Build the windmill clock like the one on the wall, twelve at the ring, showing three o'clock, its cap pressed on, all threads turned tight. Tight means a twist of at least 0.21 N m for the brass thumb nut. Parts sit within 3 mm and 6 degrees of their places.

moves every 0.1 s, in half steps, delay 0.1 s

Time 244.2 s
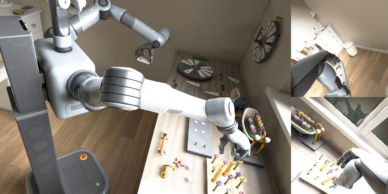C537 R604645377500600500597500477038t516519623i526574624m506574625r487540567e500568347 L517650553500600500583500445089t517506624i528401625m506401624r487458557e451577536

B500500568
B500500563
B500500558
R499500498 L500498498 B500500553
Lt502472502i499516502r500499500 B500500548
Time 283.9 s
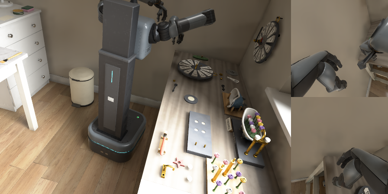C537 R590663676500600500579500561039t517519624i526574624m506574625r487540566e612580586 L551625692500600500427500432041t517482624i526424624m506425625r487460566e441576677

L498500501
R499500504
hold
hold
hold
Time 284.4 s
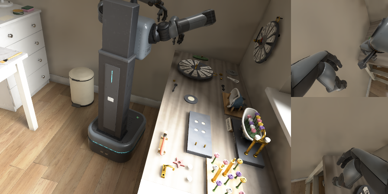C537 R591663675500600500579500561039t517519624i526574624m506574625r487540566e612580585 L551625691500600500426500432041t517482624i526424624m506425625r487460566e441576677

hold
hold
R508500492t500495500i500505500m500505500 B500500500
R518500477500498500500t500493500i501507500m500507500
R538500453500494500500
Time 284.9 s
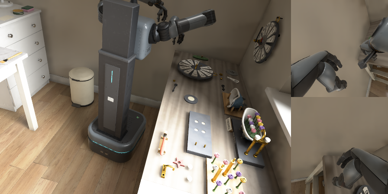C537 R591662674500600500579500561041t517518624i526575625m506575625r487540566e613581584 L551625691500600500427500432041t517482624i526424624m506425625r487460566e441576677

R557500433500492500500
R568502420500492500500
R572506414500492500500
R572506412498492500500
R572506412498492500500
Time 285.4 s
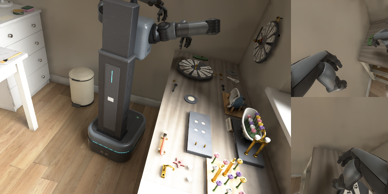C537 R606663657500600501575500566052t517512624i527581624m506581625r487540566e615587556 L551625690500600500426500432041t517482624i526424624m506425625r487460566e441576677

R574506413498492500500
R576508413498492500500
R577508417500492500500
R580508422500492500500
R587510428498492500500e462514454
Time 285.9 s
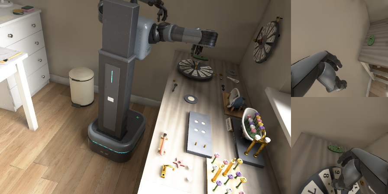C537 R626665634500600500569500572052t517512624i527581624m506581625r487540566e603595527 L551625690500600500426500432041t517482624i526424624m506425625r487460566e441576677

R593512438498490500500e475500474
R597512445500490500500e489486493
R601512448500492500500e499484504
R602512450500492500500e509490512
R600514452498490500500e516496518
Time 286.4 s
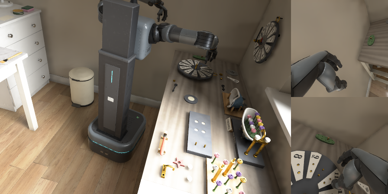C537 R652668617499600500563500578052t517512624i527581624m506581625r487540566e597594521 L551625691500600500427500432041t517482624i526424624m506425625r487460566e441576677

R600516450499490498500e523504524
R600516450499492498500
R600518450500492500500
R600520452500492500500
R593518454498492500500
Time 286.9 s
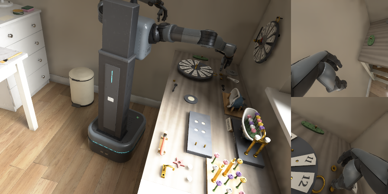C537 R680673603499600500556500583052t517512624i527581624m506581625r487540566e604594528 L551625690500600500427500432041t517482624i526424624m506425625r487460566e441576677

R582514458498492500500
R572510464500494498500
R564506472500494498500e536498593
R550504481499496498500e528520564
R535514484500496500500e519534541
